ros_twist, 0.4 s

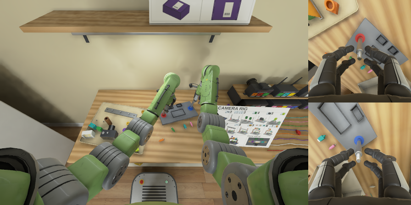R 629 -326 984, 0 -1 -100, 94 -33 0, 24, tips 18 -21 146, 18 20 147, -18 19 146, -18 -18 147. L 555 -92 983, -1 1 -100, 80 -60 -1, 25, tips 19 20 147, 18 -21 147, -18 -19 146, -18 19 147. Base. Head 0 52. Camera 110 -2 1621, 61 0 -79, 0 -100 0

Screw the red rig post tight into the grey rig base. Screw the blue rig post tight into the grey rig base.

right_twist: {linear: {x: 0.036, y: 0.006, z: 0.001}, angular: {x: 0.01, y: -0.01, z: 2.09}}
right_gripper: {position: 0.023}
right_thumb: {thumb_x: 0.000, thumb_y: 0.000, thumb_z: 0.000}
right_index: {index_x: 0.000, index_y: 0.000, index_z: 0.000}
right_middle: {middle_x: 0.000, middle_y: 0.000, middle_z: 0.000}
right_ring: {ring_x: 0.000, ring_y: 0.000, ring_z: 0.000}
left_twist: {linear: {x: 0.038, y: -0.008, z: -0.001}, angular: {x: 0.01, y: -0.01, z: 2.10}}
left_gripper: {position: 0.023}
left_thumb: {thumb_x: 0.000, thumb_y: 0.000, thumb_z: 0.000}
left_index: {index_x: 0.000, index_y: 0.000, index_z: 0.000}
left_middle: {middle_x: 0.000, middle_y: 0.000, middle_z: 0.000}
left_ring: {ring_x: 0.000, ring_y: 0.000, ring_z: 0.000}
cmd_vel: {linear: {x: 0.000, y: 0.000}, angular: {z: 0.000}}
head: {pan: 0.00, tilt: 0.00}
